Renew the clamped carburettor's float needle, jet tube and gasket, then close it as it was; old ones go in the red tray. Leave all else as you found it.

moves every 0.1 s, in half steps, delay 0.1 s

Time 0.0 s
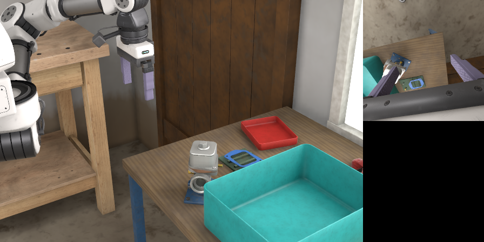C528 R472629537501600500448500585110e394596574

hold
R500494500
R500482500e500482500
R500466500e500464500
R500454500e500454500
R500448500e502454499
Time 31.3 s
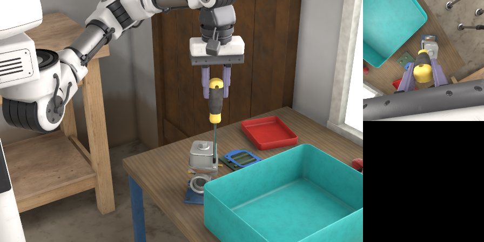C528 R519620505499600500400499492031e460587568

R500506500
R500512500
R500512500
R500508500500494500500
R498504501500456500500
R494502500500414500500
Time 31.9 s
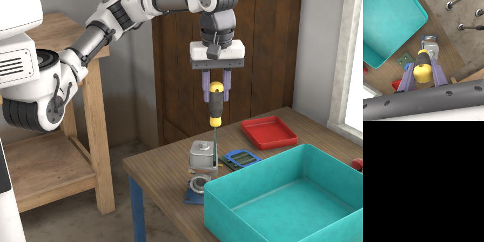C528 R519622505499600500401499489031e460588569

R493500498502396499500
R493500496502394501500e480464493
R495500495501394502500e493486496
R497500495500394500500e500500500
R497500495500392500500e504506501
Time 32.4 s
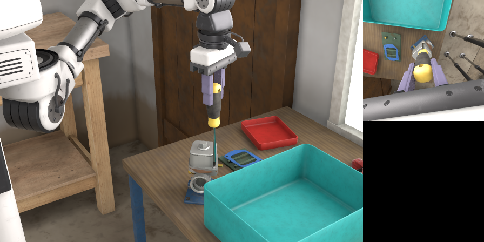C528 R517622505500600500447500415031e455580568

R498500494500392500500e499496498
R500500494500394500500e501498498
R502500493500394500500e508508500
R502500493500392500500e505500497
R504500493502392499500e506500498
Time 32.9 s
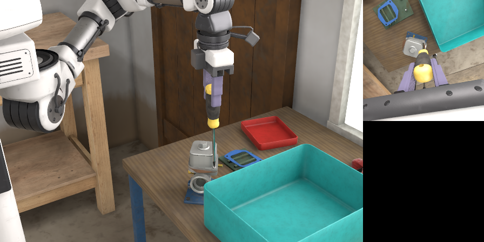C528 R517622503499600500543500410031e456580567

R505500495502392499500e503498497
R505500497502394499500e503498497
R506500498502394499500e504500499
R508498498502400499500e501496498
R506488500502436499500e498488494
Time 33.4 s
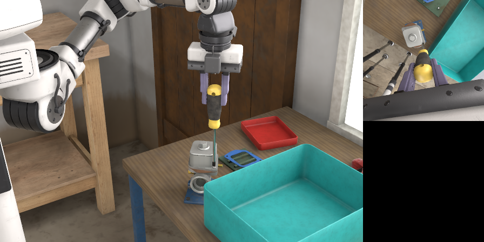C528 R518622502499600499599501489031e457579566

R502478499501486498500
R496484501499546498500
R492494502498594501500
R493500504498614501500e519542509
R494500502500618500500e519542509
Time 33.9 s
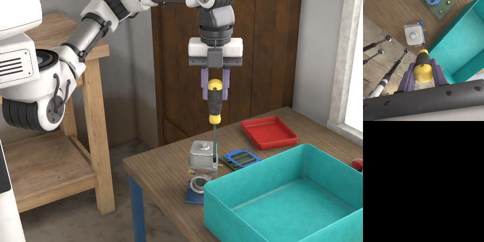C528 R518619502500600499598500481031e459582567

R495500503500618500500e508522506
R495502505498618501500e495502503
R498500507498618501500e497508505
R500500508498618501500e501506502
R502500508498618499500e495502503
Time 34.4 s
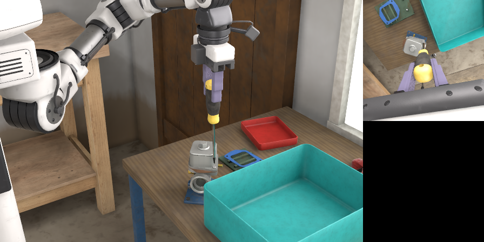C528 R517619503499600499527500404031e461588568

R502500506498620499500e497502503
R503500505499620498500e499496498
R507500504500618500500e498492499
R507500504498618501500e501498498
R507500502498612501500e499496498
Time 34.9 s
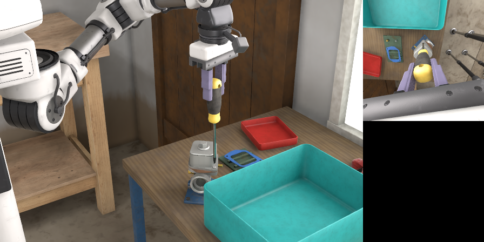C528 R518619505499600500425499434031e460587569

R504500501500580500500
R502500499500546500500
R502500499500520500500
hold
R500500500500500500500
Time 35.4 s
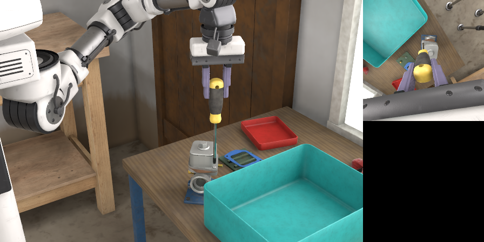C528 R519619505499600500400499491031e461589568

hold
hold
R498506501
R498512501
R500512500
R500508500500494500500
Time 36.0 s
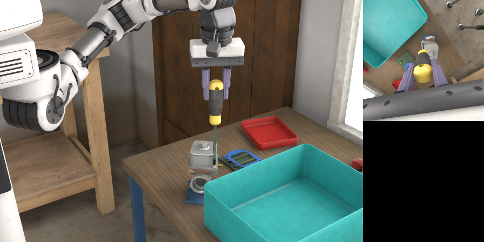C528 R519621505499600500400499491031e461589569

R496504499500456500500
R494504500500414500500
R493504498500396500500
R495504497500392500500
R497504495502392501500e486472493
